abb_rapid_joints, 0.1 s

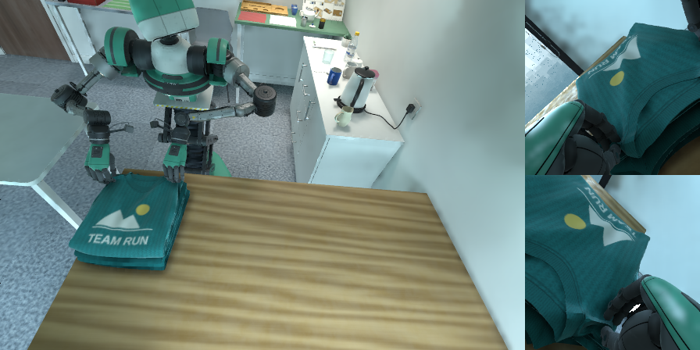R joints 60 42 -51 110 39 -84 47, 557 -142 85, -2 -1 -100, 100 6 -2, 9, tips 15 37 122, 21 60 124, 4 61 125, -13 60 122, -28 61 109. L joints 92 46 -92 118 38 -70 76, 535 78 85, 14 -2 -99, -98 12 -15, 0, tips 16 -46 119, 20 -60 124, 4 -57 123, -13 -60 122, -27 -62 109. Torso joints 208. Base. Camera 1122 359 829, -64 7 -76, -1 99 10
T_ROB_R: MoveAbsJ [60.5,42.3,-50.9,110.0,38.6,-84.3,47.3], vmax, fine, tool0;
T_ROB_R: g_MoveTo 8.7;
T_ROB_R: Set_thumb [15.5,36.6,122.4];
T_ROB_R: Set_index [20.8,59.6,124.3];
T_ROB_R: Set_middle [4.0,60.9,124.8];
T_ROB_R: Set_ring [-12.8,59.6,121.9];
T_ROB_R: Set_little [-27.6,61.2,109.4];
T_ROB_L: MoveAbsJ [92.0,46.3,-92.3,118.2,37.9,-69.6,75.5], vmax, fine, tool0;
T_ROB_L: g_MoveTo 0.0;
T_ROB_L: Set_thumb [15.9,-46.1,119.3];
T_ROB_L: Set_index [20.2,-59.8,124.0];
T_ROB_L: Set_middle [4.0,-57.4,122.7];
T_ROB_L: Set_ring [-12.7,-59.8,121.5];
T_ROB_L: Set_little [-27.5,-61.7,109.2];
Set_torso [208.3];
Set_base [0.0,0.0,0.0];

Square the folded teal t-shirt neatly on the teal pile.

T_ROB_R: MoveAbsJ [60.5,42.2,-50.9,109.9,38.6,-84.3,47.3], vmax, fine, tool0;
T_ROB_R: g_MoveTo 0.0;
T_ROB_R: Set_thumb [19.5,65.6,108.4];
T_ROB_R: Set_index [19.8,43.6,118.3];
T_ROB_R: Set_middle [4.0,52.9,121.1];
T_ROB_R: Set_ring [-12.8,58.4,121.8];
T_ROB_R: Set_little [-27.6,59.2,109.4];
T_ROB_L: MoveAbsJ [92.0,46.2,-92.3,117.9,38.1,-69.5,75.3], vmax, fine, tool0;
T_ROB_L: Set_thumb [18.9,-65.1,109.3];
T_ROB_L: Set_index [20.3,-41.8,118.0];
T_ROB_L: Set_middle [4.0,-52.4,121.7];
T_ROB_L: Set_ring [-12.7,-56.6,121.5];
T_ROB_L: Set_little [-27.5,-57.6,109.2];
